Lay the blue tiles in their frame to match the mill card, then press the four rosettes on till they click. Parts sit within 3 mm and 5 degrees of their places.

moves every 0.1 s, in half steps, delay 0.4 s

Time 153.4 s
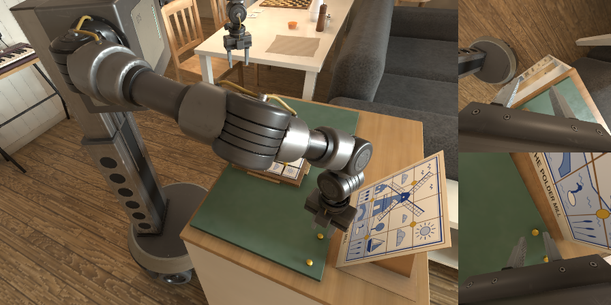C544 R553667343500600500576500435034e504563329 L501632526500600500597500525062e485539579

R500528500
R501516502
hold
hold
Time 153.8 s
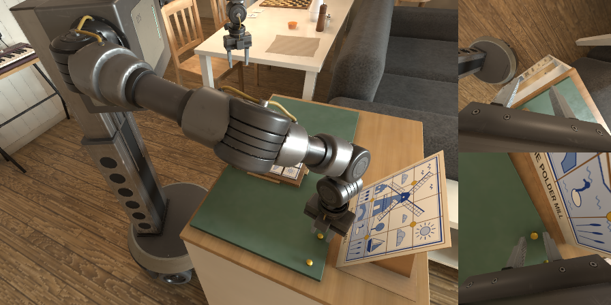C544 R553673343500600500576500435034e504566331 L501632526500600500597500525062e485539579

hold
R499500498500500500474
hold
hold
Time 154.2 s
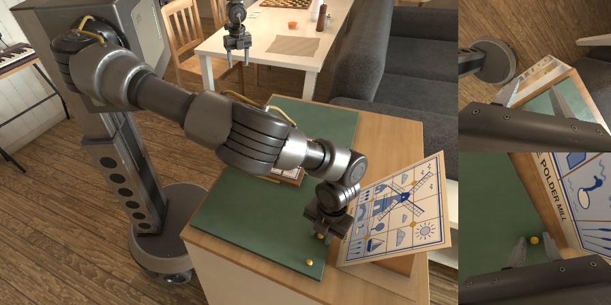C544 R553676343500600500576500435034e504569332 L501632526500600500597500525062e485539579

hold
hold
hold
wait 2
R500486500
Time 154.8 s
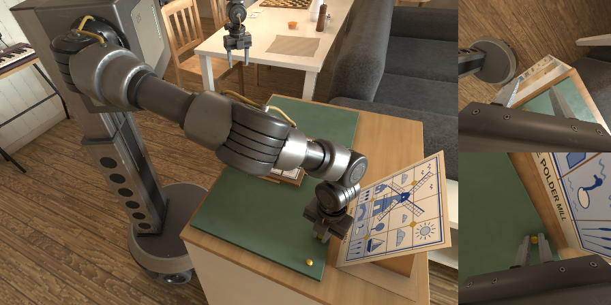C544 R553676343500600500576500435015e504569332 L501632526500600500597500525062e485539579

R500474503
R500462517
R499460538
R500458570e515470516
R499462596e521470532
R498474617
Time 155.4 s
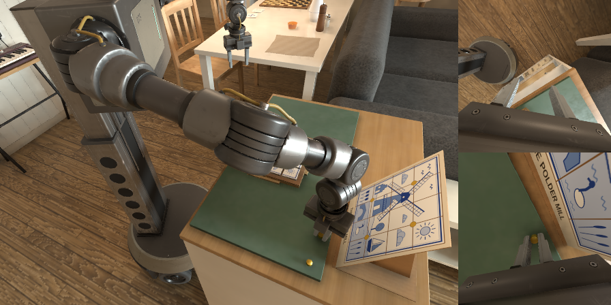C544 R553673343500600500576500435015e504568331 L501632526500600500597500525062e485539579

R497488630
R498498637
R498500637
R498500637e530506590
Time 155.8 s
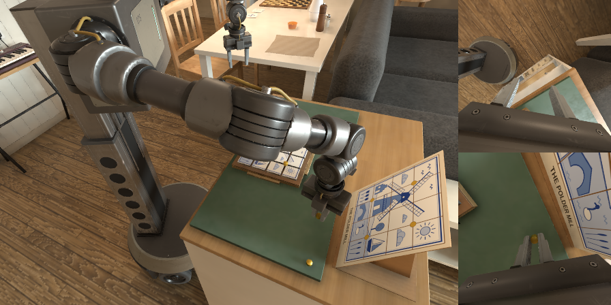C544 R553666356500600500576500435015e506562333 L501632526500600500597500525062e485539579

R498500637
R498500637
R496500638
R498500637
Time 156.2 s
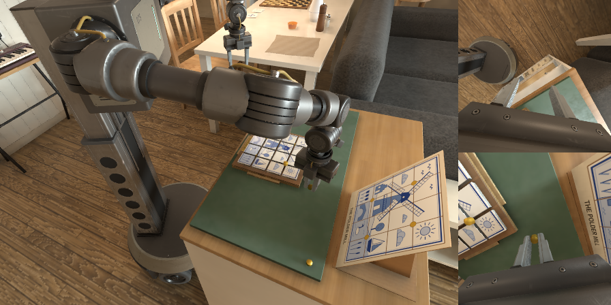C544 R552665382500600500576500435015e512563346 L501632526500600500597500525062e485539579

R498500634
R497498622e502504613
R497494602
R498494577
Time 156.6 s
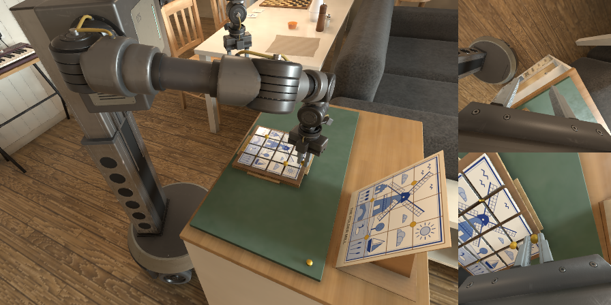C544 R552665408500600500576500435015e516565365 L501632526500600500597500525062e485539579

R500496553
R499498528
R500498513
hold
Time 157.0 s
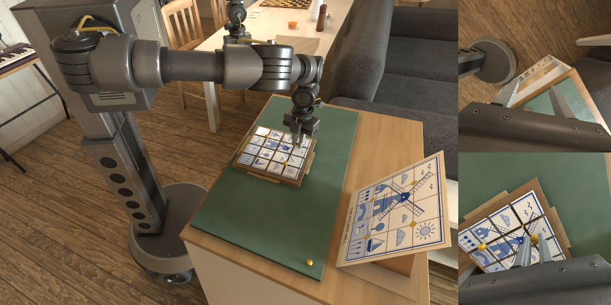C544 R551664430500600500576500435015e517567386 L501632526500600500597500525062e485539579

R501500502
hold
R500500500
hold
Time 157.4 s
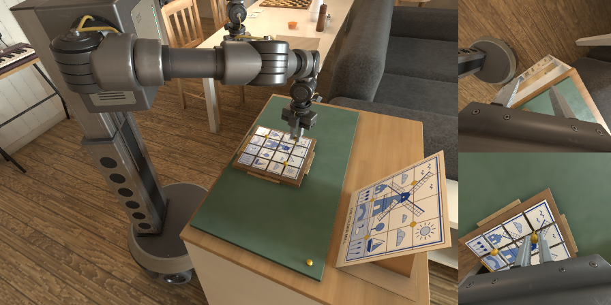C544 R551664435500600500576500435015e516567393 L501632526500600500597500525062e485539579

hold
R499510498
R497520500
R497526500
R500522500
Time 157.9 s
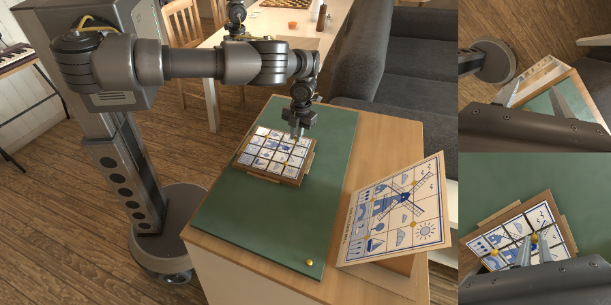C544 R551664435500600500576500435015e516567394 L501632526500600500597500525062e485539579

R500516500
R500512500
R498510501
R500508500
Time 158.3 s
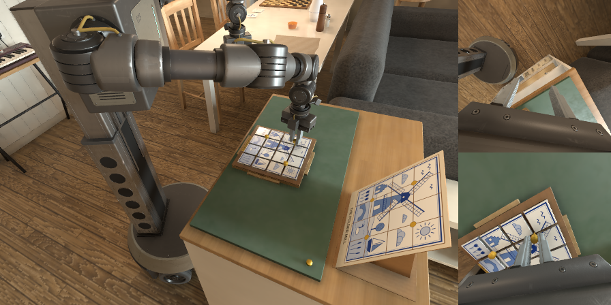C544 R551668435500600500576500435015e515569394 L501632526500600500597500525062e485539579

hold
hold
hold
R500500500500500500510
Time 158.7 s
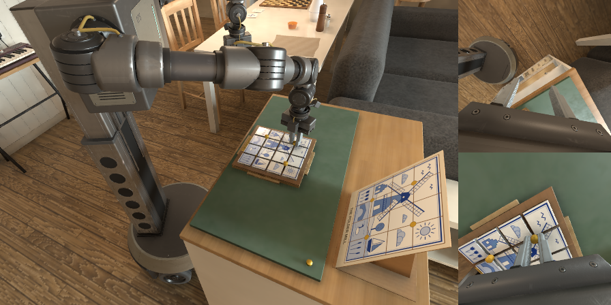C544 R551670435500600500576500435015e515571395 L501632526500600500597500525062e485539579

R500500500500500500509
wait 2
R499492498
R499478498
R502474499
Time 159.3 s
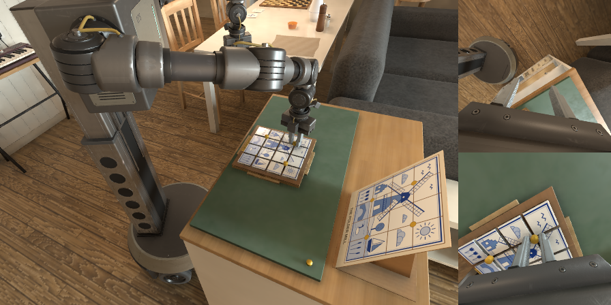C544 R551670435500600500576500435024e515572395 L501632526500600500597500525062e485539579

R500482500
R500492500
hold
hold
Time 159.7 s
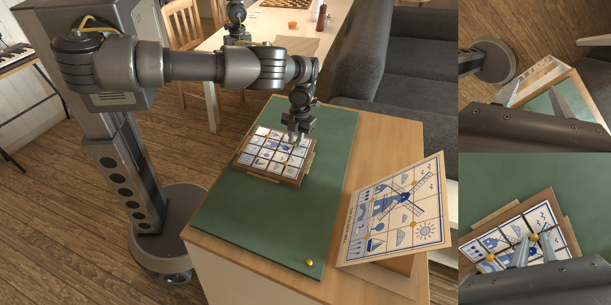C544 R551668435500600500576500435024e515571394 L501632526500600500597500525062e485539579

R500500500500500500476
hold
hold
hold
hold
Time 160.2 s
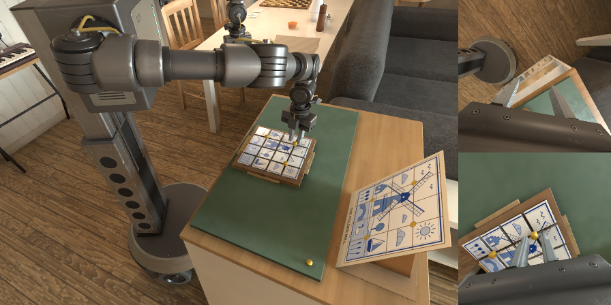C544 R551666435500600500576500435024e515569394 L501632526500600500597500525062e485539579

R500510500
R499518498
R497524500
R500526500
